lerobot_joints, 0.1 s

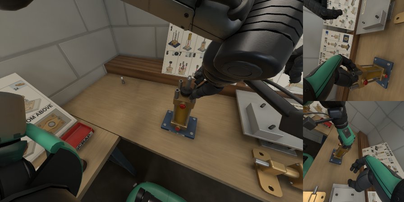R joints 110 66 -69 108 119 -83 -21, 442 -183 1121, 1 0 -100, 34 94 0, 26, tips 14 26 124, 24 67 125, 6 67 125, -10 40 66, -21 39 59. L joints 147 22 -108 124 85 -79 61, 412 21 1043, 18 46 -87, -88 47 6, 9, tips 15 -36 124, 24 -61 126, 7 -58 126, -10 -40 66, -22 -39 59. Torso joints 206. Base. Head 24 36. Camera 154 36 1256, 63 33 -71, 40 -91 -7
{"right_j1.pos": 110.3, "right_j2.pos": 65.7, "right_j3.pos": -68.7, "right_j4.pos": 107.9, "right_j5.pos": 118.5, "right_j6.pos": -82.7, "right_j7.pos": -21.5, "right_grip.pos": 27, "right_thumb_x.pos": 14.5, "right_thumb_y.pos": 26.5, "right_thumb_z.pos": 124.0, "right_index_x.pos": 23.7, "right_index_y.pos": 67.1, "right_index_z.pos": 125.2, "right_middle_x.pos": 6.2, "right_middle_y.pos": 67.5, "right_middle_z.pos": 124.9, "right_ring_x.pos": -9.9, "right_ring_y.pos": 40.2, "right_ring_z.pos": 65.9, "right_little_x.pos": -21.1, "right_little_y.pos": 38.7, "right_little_z.pos": 59.3, "left_j1.pos": 146.9, "left_j2.pos": 22.2, "left_j3.pos": -107.8, "left_j4.pos": 124.4, "left_j5.pos": 85.1, "left_j6.pos": -79.1, "left_j7.pos": 61.0, "left_grip.pos": 9, "left_thumb_x.pos": 15.5, "left_thumb_y.pos": -35.8, "left_thumb_z.pos": 124.4, "left_index_x.pos": 24.2, "left_index_y.pos": -60.9, "left_index_z.pos": 125.9, "left_middle_x.pos": 6.7, "left_middle_y.pos": -58.3, "left_middle_z.pos": 125.7, "left_ring_x.pos": -9.6, "left_ring_y.pos": -40.3, "left_ring_z.pos": 66.1, "left_little_x.pos": -21.6, "left_little_y.pos": -39.2, "left_little_z.pos": 59.2, "t1.pos": 205.8, "forward.pos": 0.0, "left.pos": 0.0, "turn_left.pos": 0.0, "pan.pos": 24.1, "tilt.pos": 36.1}

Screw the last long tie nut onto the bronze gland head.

{"right_j1.pos": 110.3, "right_j2.pos": 65.8, "right_j3.pos": -68.7, "right_j4.pos": 108.0, "right_j5.pos": 118.5, "right_j6.pos": -82.7, "right_j7.pos": -21.4, "right_grip.pos": 27, "right_thumb_x.pos": 14.6, "right_thumb_y.pos": 26.4, "right_thumb_z.pos": 124.0, "right_index_x.pos": 23.6, "right_index_y.pos": 67.1, "right_index_z.pos": 125.2, "right_middle_x.pos": 6.2, "right_middle_y.pos": 67.5, "right_middle_z.pos": 124.9, "right_ring_x.pos": -10.3, "right_ring_y.pos": 39.5, "right_ring_z.pos": 65.4, "right_little_x.pos": -20.7, "right_little_y.pos": 38.6, "right_little_z.pos": 59.2, "left_j1.pos": 147.1, "left_j2.pos": 22.5, "left_j3.pos": -107.9, "left_j4.pos": 124.6, "left_j5.pos": 85.1, "left_j6.pos": -78.7, "left_j7.pos": 60.6, "left_grip.pos": 0, "left_thumb_x.pos": 17.0, "left_thumb_y.pos": -51.7, "left_thumb_z.pos": 117.9, "left_index_x.pos": 22.2, "left_index_y.pos": -47.9, "left_index_z.pos": 121.8, "left_middle_x.pos": 5.6, "left_middle_y.pos": -49.2, "left_middle_z.pos": 121.1, "left_ring_x.pos": -9.6, "left_ring_y.pos": -40.3, "left_ring_z.pos": 63.2, "left_little_x.pos": -20.6, "left_little_y.pos": -39.2, "left_little_z.pos": 57.3, "t1.pos": 205.7, "forward.pos": 0.0, "left.pos": 0.0, "turn_left.pos": 0.0, "pan.pos": 24.1, "tilt.pos": 36.0}
